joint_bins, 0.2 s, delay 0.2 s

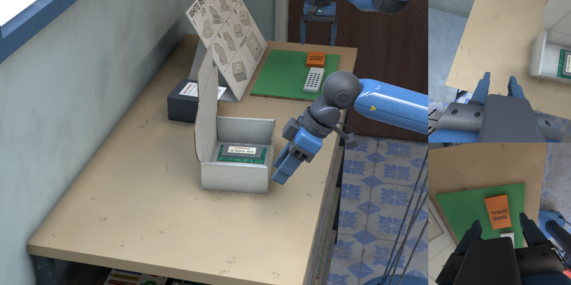R joints 59 23 70 0 -93 39, 338 -641 81, 0 0 -100, -99 13 0, 82. L joints 2 -13 121 3 -78 -6, 461 218 152, 50 -3 -87, -6 -100 0, 40. Torso joints 800. Base. Camera 492 1469 976, 7 -85 -52, -100 -7 -2

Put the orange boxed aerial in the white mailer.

127 129 116 128 139 127 213 128 128 128 128 128 128 108 128 128 128 128
